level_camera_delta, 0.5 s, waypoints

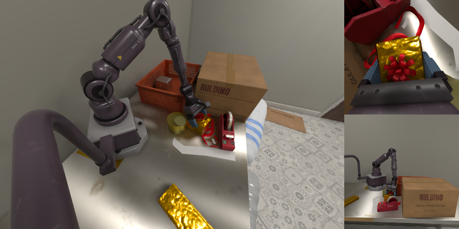R 146 467 407, 43 81 -39, -67 0 -74, 84. Camera 527, 0 72 69, 100 0 0

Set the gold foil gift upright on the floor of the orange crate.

R522413503500474500497
